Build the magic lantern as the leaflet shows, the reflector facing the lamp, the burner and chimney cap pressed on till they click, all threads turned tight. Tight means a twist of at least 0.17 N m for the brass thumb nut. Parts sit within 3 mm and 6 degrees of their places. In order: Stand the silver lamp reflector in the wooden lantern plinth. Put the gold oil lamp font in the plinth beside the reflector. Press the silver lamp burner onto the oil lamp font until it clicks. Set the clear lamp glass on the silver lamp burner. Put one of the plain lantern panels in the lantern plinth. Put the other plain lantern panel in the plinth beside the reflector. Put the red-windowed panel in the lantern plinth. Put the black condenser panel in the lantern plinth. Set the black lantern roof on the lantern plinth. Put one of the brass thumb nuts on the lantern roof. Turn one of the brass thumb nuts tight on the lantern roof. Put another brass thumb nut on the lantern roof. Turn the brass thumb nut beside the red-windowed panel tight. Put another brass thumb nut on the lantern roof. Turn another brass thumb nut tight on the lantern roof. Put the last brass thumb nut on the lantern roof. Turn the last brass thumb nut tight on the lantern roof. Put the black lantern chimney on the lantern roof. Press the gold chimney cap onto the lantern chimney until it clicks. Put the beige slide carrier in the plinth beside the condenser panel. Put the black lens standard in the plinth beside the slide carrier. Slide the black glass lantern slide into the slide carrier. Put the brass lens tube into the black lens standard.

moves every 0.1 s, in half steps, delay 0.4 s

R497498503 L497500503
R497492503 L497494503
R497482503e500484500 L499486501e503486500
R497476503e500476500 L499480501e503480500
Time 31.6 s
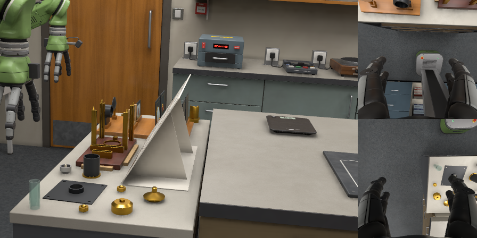C514 R420576507500600500509500600126t518426647i518574647m482574647r482426647e364527558 L397584704500600500491500400126t518574647i518426647m482426647r482574647e323546708

R496480504e500480500 L497482503
R496492504
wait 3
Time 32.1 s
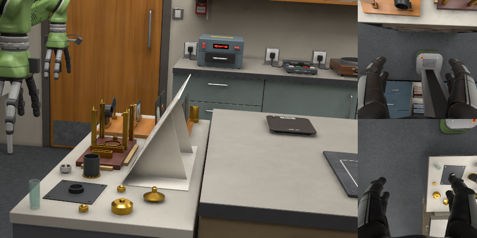C514 R420573507500600500509500600126t518426647i518574647m482574647r482426647e364524558 L397580704500600500491500400126t518574647i518426647m482426647r482574647e323542708

hold
B502499500
B508494500
B518488500
B528481500
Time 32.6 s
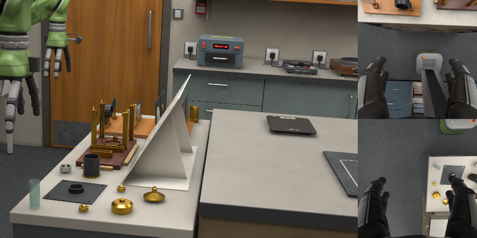C514 R420573507500600500509500600126t518426647i518574647m482574647r482426647e364524558 L397580704500600500491500400126t518574647i518426647m482426647r482574647e323542708

B536476499
B542471499
B546469499
B548468499
B547468499
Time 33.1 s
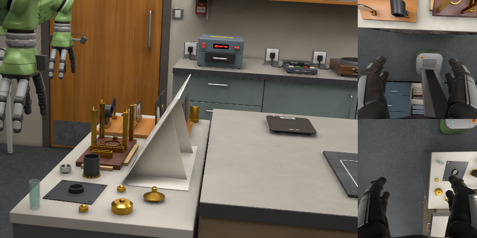C514 R430571499500600500509500600126t518426647i518574647m482574647r482426647e374523549 L406580696500600500491500400126t518574647i518426647m482426647r482574647e334542699

B544470500
B539474500
B533478499
B524484499
B514490500
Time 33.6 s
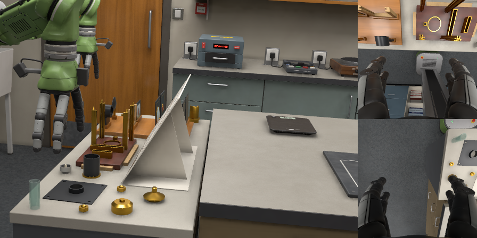C514 R455573477500600500510500600126t518426647i518574647m482574647r482426647e398524529 L432580675500600500490500400126t518574647i518426647m482426647r482574647e358542680

hold
hold
hold
hold
hold
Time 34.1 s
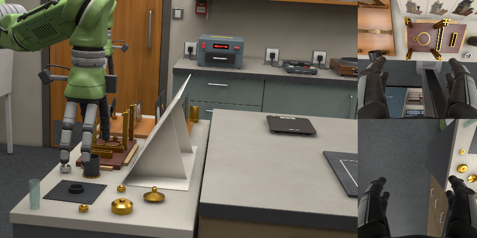C514 R466573468500600501510500600126t518426647i518574647m482574647r482426647e408524520 L443580666500600501490500400126t518574647i518426647m482426647r482574647e368542671

hold
hold
hold
hold
hold
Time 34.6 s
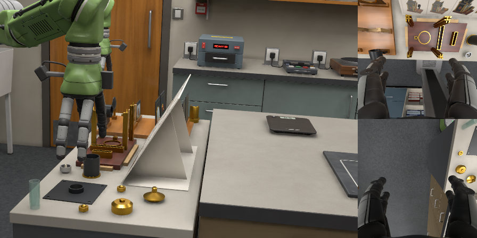C514 R464573469500600500510500600126t518426647i518574647m482574647r482426647e408523520 L442580666500600500490500400126t518574647i518426647m482426647r482574647e369542671

L501498504
L510500501500502500500
L521500499500504500500
L528500497500506500500
L534498500501508499500
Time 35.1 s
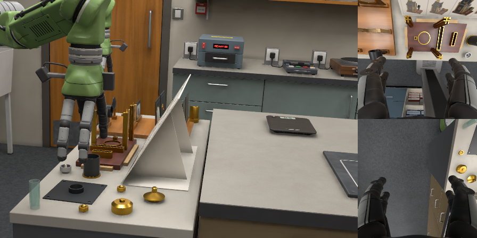C514 R464572469500600500510500600126t518426647i518574647m482574647r482426647e408524520 L442580666500600500490500400126t518574647i518426647m482426647r482574647e369542671

L535498502501508499500t500497500i500503500m500503500r500497500
L530498501500508500500t500492500i500509500m500509500r500491500
L524498501500508500500t500488500i500512500m500512500r500488500
L520502509500508497500t500490500i500511500m500511500r500489500
L517506517500508497500t500493500i500511500m500511500r500489500
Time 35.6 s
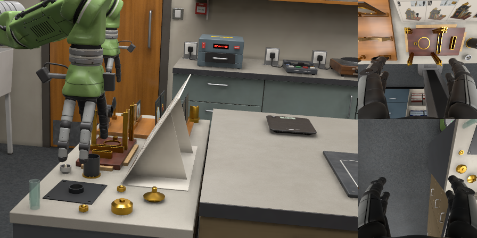C514 R464573469500600500510500600126t518426647i518574647m482574647r482426647e408524520 L450580666500600501484501401126t518573647i518427647m482427647r482573647e377542671

L515510530501510499500t500494500i500511500m500511500r500489500
L514512542503516500500t500495500i500511500m500511500r500489500
L507516555503524500500t500494500i500511500m500511500r500489500e508508511
L501518564503530500500t500493500i500511500m500511500r500489500e499506513
L493520572504540499500t500492500i500511500m500511500r500489500e494508514
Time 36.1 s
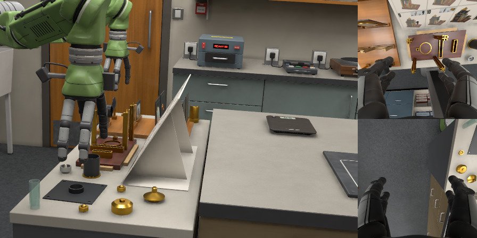C514 R464573469500600500510500600126t518426647i518574647m482574647r482426647e408524520 L456582669500600502476502403096t518558647i518445647m482445647r482555647e383543671

Re501498499 L487518575506546500500t500491500i500512500m500512500r500488500e494520514
L484516572507550501500t500491500i500512500m500512500r500488500
L484516569507552501500t500491500i500512500m500512500r500488500
L483516568506552503500t500490500i500513500m500513500r500487500
L483516565507550504500t500488500i500511500m500511500r500489500
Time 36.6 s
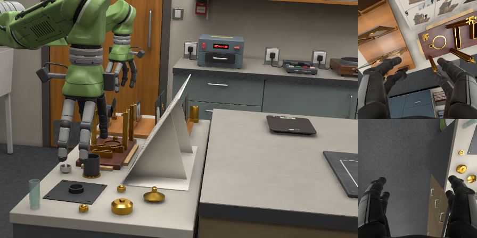C514 R464573469500600500510500600126t518426647i518574647m482574647r482426647e408524520 L457587687500600505446504416068t518546647i518462647m482462647r482538647e383546675

L481516566507550504500t500488500i500506500m500506500r500494500
L481516569507552504500t500487500i500504500m500504500r500496500
L479514572507552504500t500496499i500507498m500507498r500493498
Re500498500 L479514575507548504500t500488496i500520493m500520493r500480493e503530517
L480516576506542506500t500498500i500501500m500501500r500499500
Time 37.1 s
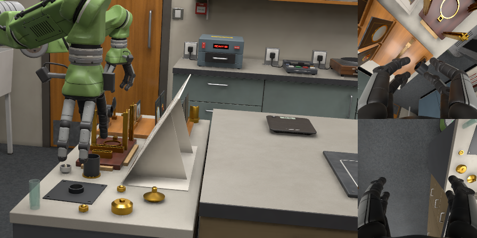C514 R464573469500600500510500600126t518426647i518574647m482574647r482426647e408524520 L452592705501599510413506451034t518529647i518479647m482479647r482521647e381553678

L481516575506538506500t500492498i500506498m500506498r500494498
L483516573507530504500t500501502i500490503m500490503r500510503
L484514569506524503500i500492502m500492502r500508502
L487510564503518503500
L490510555503514503500t500501500
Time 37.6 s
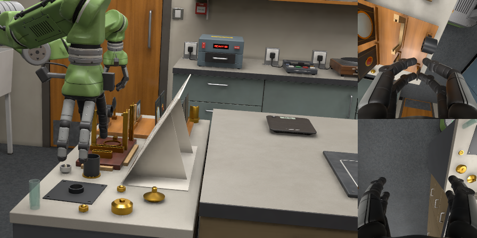C514 R464572469500600500510500600126t518426647i518574647m482574647r482426647e408524520 L447596725502599514400503493013t518518645i518489645m482489645r482511645e382560683

L493508544503510500500
L496504533503506500500
L496502521501504501500
L496502513
hold
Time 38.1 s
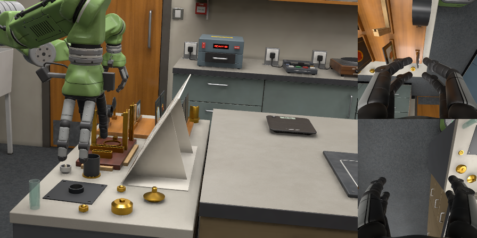C514 R464572469500600500510500600126t518426647i518574647m482574647r482426647e408524520 L445599741502599517400500510021t518519647i518481646m482481646r482519646e383561689

hold
hold
L499500501
hold
L500508500
L501518499499502499500
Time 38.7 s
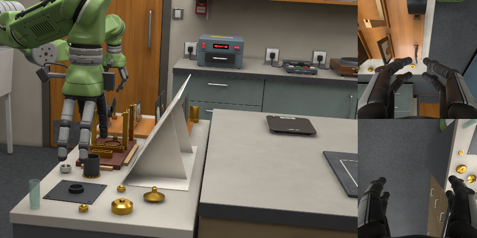C514 R464572469500600500510500600126t518426647i518574647m482574647r482426647e408524520 L444600745501598517401499511022t518519646i518481646m482481646r482519646e384561690

L501534499
L500546500499500499500
L499550499
L497550500t500498500i500502500m500502500r500498500
L497538500t500496499i500506498m500506498r500494498
L497524500t500498500i500502500m500502500r500498500
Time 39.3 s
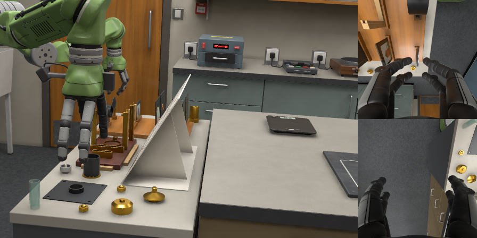C514 R464572469500600500510500600126t518426647i518574647m482574647r482426647e408524520 L445606744502599516401500512022t518519646i518481646m482481646r482519646e383563690

L497512500t500496499i500506498m500506498r500494498
Lt500491496i500513495m500513495r500487495
Lt500501501i500498501m500498501r500502501
Lt500502502i500497503m500495503r500505503
Lt500498500i500503500m500503500r500497500
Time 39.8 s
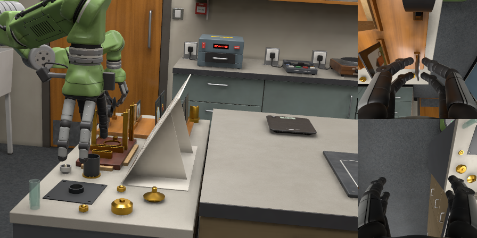C514 R464572469500600500510500600126t518426647i518574647m482574647r482426647e408524520 L445616744502599516401500512015t518516646i518485646m482485646r482515646e382565689

Lt500483492i500524488m500525488r500475488
L499500501t500499501i500500501m500501501r500499501
Lt500498500i500503499m500503499r500496499
Lt500486493i500520489m500520489r500479489
Lt500475485i500535476m500535476r500465476
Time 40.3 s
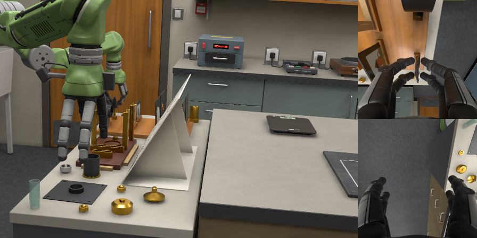C514 R464572469500600500510500600126t518426647i518574647m482574647r482426647e408524520 L445616744502599516401500512005t518511645i518490645m482490645r482510645e382565688

Lt500473483i500537473m500537473r500463473
Li500536474m500536474r500464474
Li500535475m500535475
Lt500475484
hold
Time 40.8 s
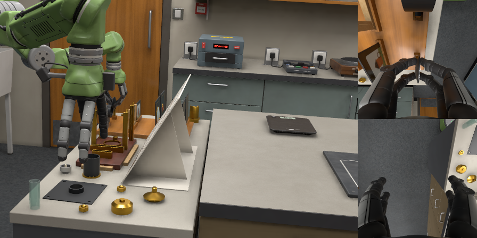C514 R464572469500600500510500600126t518426647i518574647m482574647r482426647e408524520 L445616744502599516401500512000t518509645i518493644m482492644r482508644e382565688

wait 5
L499488501
L497478503
L497470500
L497466497
L501462487499494501500
L507458473497488500500
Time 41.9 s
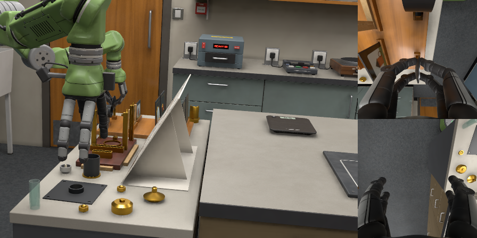C514 R464572469500600500510500600126t518426647i518574647m482574647r482426647e408524520 L445614744502599516401500512000t518508644i518493644m482492644r482508644e382565689

L513450448497482500500e511490489
L519444425497470500500
L523444407496454499500
L524452394494440500500
Re503496500 L524462391494428500500e513432473
